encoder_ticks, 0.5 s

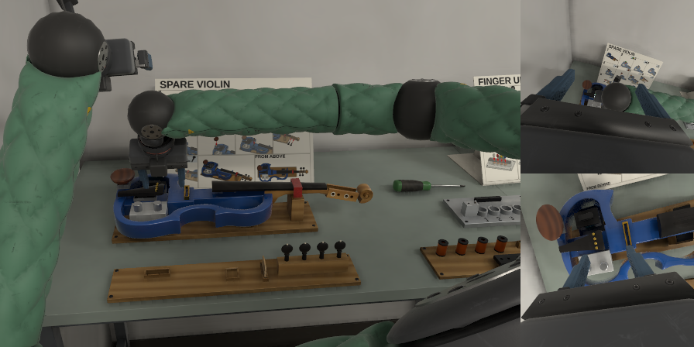R joints 79 3 -85 73 -128 91 91, 909 191 991, 40 -16 -90, -38 -92 0, 66. L joints 39 38 -9 123 -131 75 16, 805 291 1283, 85 -39 -36, -40 -92 6, 110. Torso joints 743. Base. Camera 16 451 1503, 77 -43 -47, -48 -88 1
2943,2082,1082,2874,591,3082,3087,66,2489,2478,1945,3446,552,2900,2233,110,743,0,0,2048

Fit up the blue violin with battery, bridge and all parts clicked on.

2908,2191,1070,3123,581,3155,3207,25,2488,2479,1945,3445,552,2900,2233,110,743,0,0,2048
